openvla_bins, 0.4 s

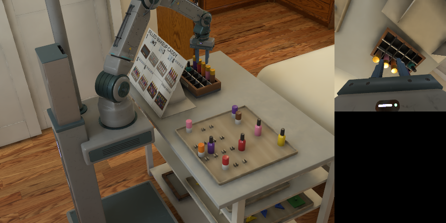R 172 -252 2025, 5 81 59, -93 -18 32, 36. Camera 1161, -5 -81 -59

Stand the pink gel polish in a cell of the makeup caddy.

164 172 78 129 130 129 84
